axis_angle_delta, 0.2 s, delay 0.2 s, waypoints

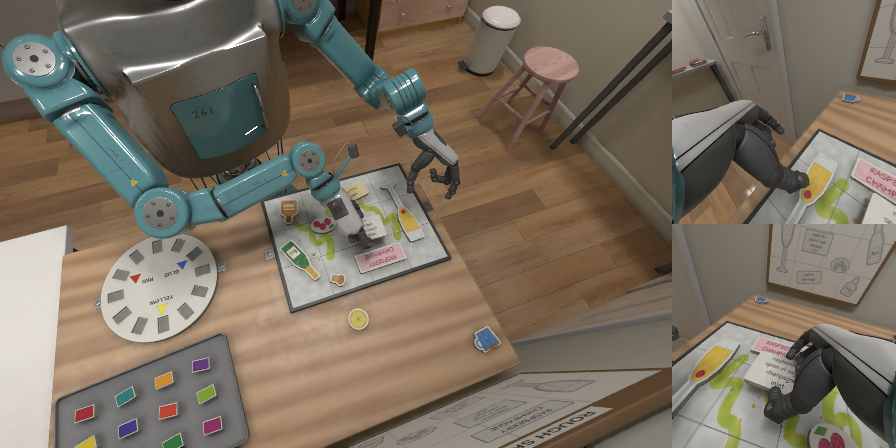R 538 147 42, 17 47 -86, 94 -34 0, 33, tips 15 14 110, 16 79 110, 6 45 63. L 563 302 107, 36 -36 -86, -69 -72 1, 48, tips 15 -3 124, 15 -90 125, 6 -43 74. Base. Camera 755 -98 676, -37 27 -89, 56 83 2

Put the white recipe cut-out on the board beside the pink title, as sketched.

right position: -1.1 1.8 -3.0; rotation: 0.06 0.06 1.00 4.8; gripper: 1.8; thumb: 0.0 0.7 -0.1; index: 0.1 -0.7 -0.1; middle: 0.0 0.0 0.1
left position: 0.0 0.0 0.0; rotation: -0.94 -0.20 0.27 0.3; gripper: 4.8; thumb: 0.0 0.0 0.1; index: 0.0 0.0 0.0; middle: 0.0 0.0 0.0
base: 0.0 0.0 0.0
